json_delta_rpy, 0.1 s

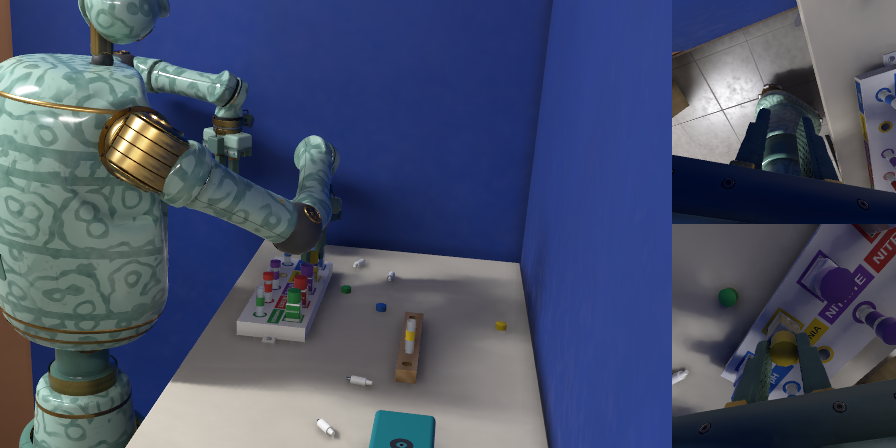R 487 9 83, 0 0 -100, -98 -19 0, 25. L 399 262 176, 0 1 -100, 35 -94 -1, 28. Base. Camera -371 -1536 731, 48 82 -31, 87 -49 5

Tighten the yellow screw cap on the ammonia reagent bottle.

{"right": {"grip": 0.00}}
